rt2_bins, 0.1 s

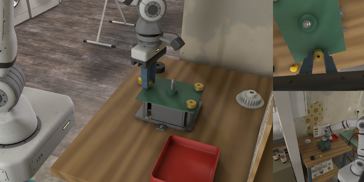R 438 168 948, 0 0 -100, -25 -97 0, 23. Base. Camera 641 -534 1412, -27 78 -56, 95 33 0

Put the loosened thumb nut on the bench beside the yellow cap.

0 128 128 128 128 128 135 255 128 128 128
